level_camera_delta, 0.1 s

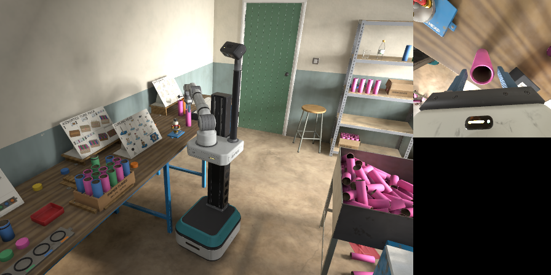R -173 887 2468, 0 100 0, -36 0 93, 70. Base. Camera 1057, 1 43 90, 100 -1 0

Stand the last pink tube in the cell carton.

R500522500500500500481 B500500500
